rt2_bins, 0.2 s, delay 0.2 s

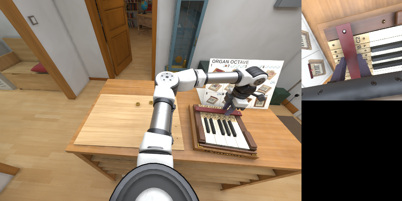R 663 -386 985, 1 0 -100, -100 7 -1, 29. Base. Camera 251 6 1459, 70 5 -71, 7 -100 0

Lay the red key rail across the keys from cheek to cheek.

0 129 128 127 129 128 126 254 128 128 128
